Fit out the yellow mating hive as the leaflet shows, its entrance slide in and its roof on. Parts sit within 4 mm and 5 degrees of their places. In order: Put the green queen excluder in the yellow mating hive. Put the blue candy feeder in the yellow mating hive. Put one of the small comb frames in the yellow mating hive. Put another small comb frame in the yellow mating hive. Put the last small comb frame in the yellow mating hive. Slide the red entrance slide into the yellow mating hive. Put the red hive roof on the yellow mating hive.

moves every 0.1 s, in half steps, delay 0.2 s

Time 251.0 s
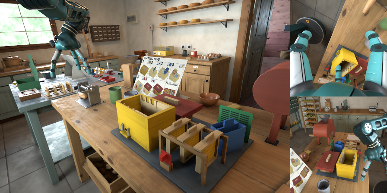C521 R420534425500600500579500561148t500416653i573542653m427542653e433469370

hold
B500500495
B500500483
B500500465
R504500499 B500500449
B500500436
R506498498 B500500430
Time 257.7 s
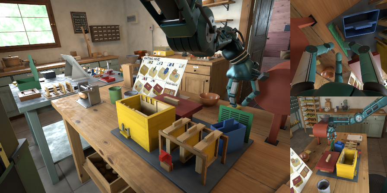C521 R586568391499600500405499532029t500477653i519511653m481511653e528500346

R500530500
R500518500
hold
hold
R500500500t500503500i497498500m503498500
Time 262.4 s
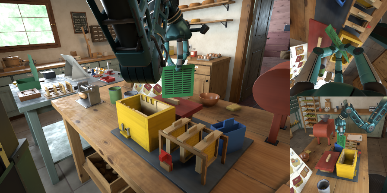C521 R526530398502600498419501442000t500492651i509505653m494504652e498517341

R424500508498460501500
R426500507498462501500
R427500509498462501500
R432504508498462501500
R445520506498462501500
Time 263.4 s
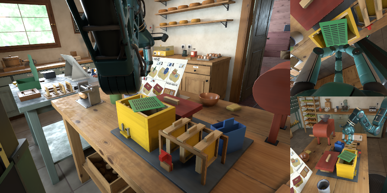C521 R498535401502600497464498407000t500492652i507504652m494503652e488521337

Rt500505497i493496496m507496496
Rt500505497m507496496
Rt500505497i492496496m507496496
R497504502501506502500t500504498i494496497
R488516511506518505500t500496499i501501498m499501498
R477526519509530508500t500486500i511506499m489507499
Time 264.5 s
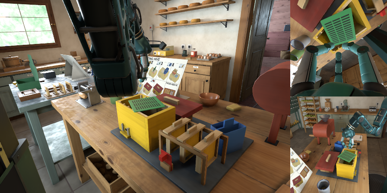C521 R492542407494600504440500420032t500475653i521512653m479512652e485522335

R472532523506536515500
R472530523506536515500
R471530524505536514500
R471532524503536515500
R472532523505536516500
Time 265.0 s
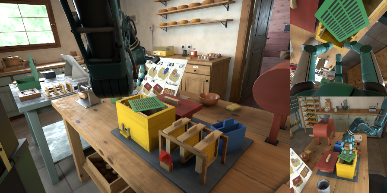C521 R484550413484598514418495443036t500474653i523513653m477513652e482521336

R474532522503534518500
R479524518503528515500
R488512511502516509500
R495504504
hold
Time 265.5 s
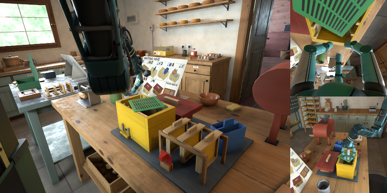C521 R478557419477595522406484468036t500474653i523513653m477513653e481520338

R499500498500500500500
hold
R500506500
R502520499
R500534497
R500538497
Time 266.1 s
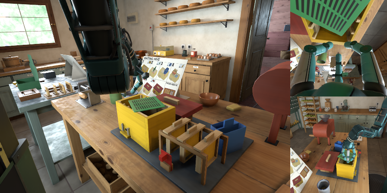C521 R477559419476595522406484469036t500474653i523513653m477513653e481520337

R500534497
R505522494
R510510490
R513502488
R515500487
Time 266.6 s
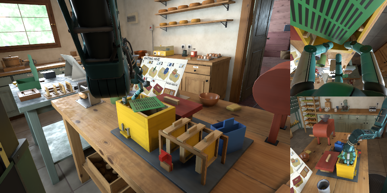C521 R478566417476595522406484469036t500474653i523513653m477513653e481522335

R518500484
R520500483
R520500483
R523500483
R523502483
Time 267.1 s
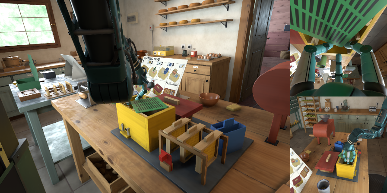C521 R483566414476595522406484469036t500474653i523513653m477513653e483524331

R521500485
R521500485
R522500486
R525500489
R526500491
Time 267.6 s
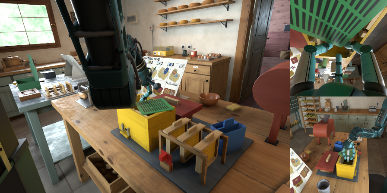C521 R488567409476595522406484469036t500474653i523513653m477513653e485526327

R527500493
R526500495
R526500495
R522500496
hold
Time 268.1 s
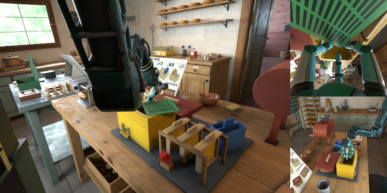C521 R495566408476595522406484469036t500474653i523513653m477513653e488526326

hold
hold
R492478503501504504500
R488458507503508510500t500504500i497498500m503499500
R488444507506514518500t500503499i496498499m503498499
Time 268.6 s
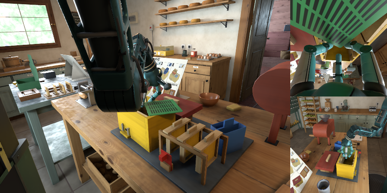C521 R496565408475594523406483470036t500474653i523513653m477513653e488526326

R492444503506518525500t500507498i491495497m508495497
R497440502507520530500t500502500i499499500m501499500
R498440501506520532500t500505498i495497498m505497498
R509438498505520534500t500498501i502501502m498501502
R522442493504520532500i502501501
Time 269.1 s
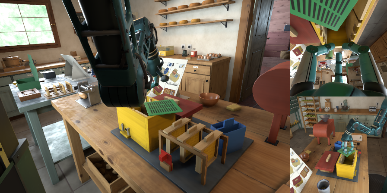C521 R494550409460586533408464483024t500480652i517510652m482510651e491525329

R548454487502520533500
R567472480502518536500
R584488476502516536500
R588498475500516534500
R590502474500516534500
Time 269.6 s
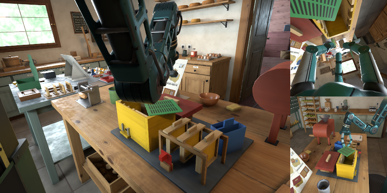C521 R506540406443570543421438496028t500478652i519511653m481511653e501523329

R588504475500516534500
R585514475499514536500
R579524476499512536500
R566544479497512537500
R551562485497510537500
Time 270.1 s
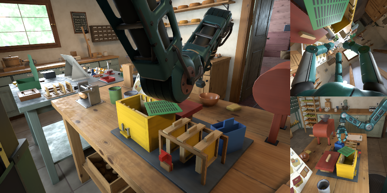C521 R527542399430549551445417505028t500478653i519511653m481511653e515521326

R530578490496510535500
R515582497496508535500
R503578498496506532500
R500566500496506528500
R499544498496504518500
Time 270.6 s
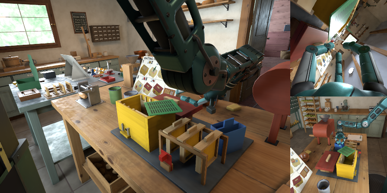C521 R535559397421526556475404510028t500478653i519511653m481511653e525515326

hold
hold
hold
hold
hold
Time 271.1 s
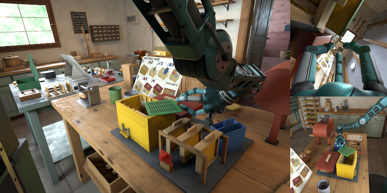C521 R535565397420520557483402511028t500478653i519511653m481511653e529512328

R487504509
R474508519
R465508523
R469508522
R473508520
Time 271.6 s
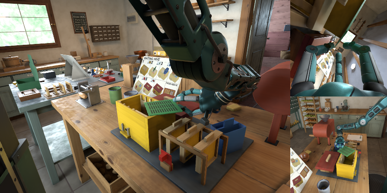C521 R531566400420521557483402512028t500478653i519511653m481511653e527513329

R477506517
R485504511
hold
hold
Rt500503500i497498500m503498500
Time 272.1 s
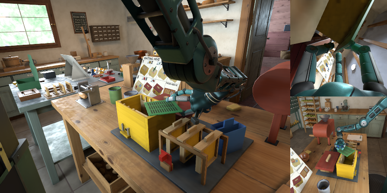C521 R526567404420521557483402512028t500478653i519511653m481511653e524514331

Rt500505500i495497500m505497500
Rt500505500
Rt500505500i495497500m505497500
Rt500505500i495497500m505497500
Rt500505500i495497500m505497500
Rt500505500i495497500m505497500
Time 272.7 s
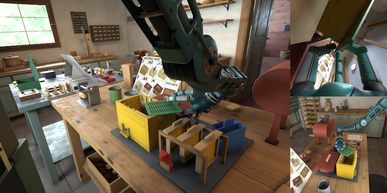C521 R526567404420521557483402512014t500485653i513508653m487508653e524514331

Rt500505500i495497500m505497500
Rt500501500i495497500m506497500
Rt500500499i494497499m506497499
Rt500508496i492495494m509495494
Rt500515492i485491489m515491488
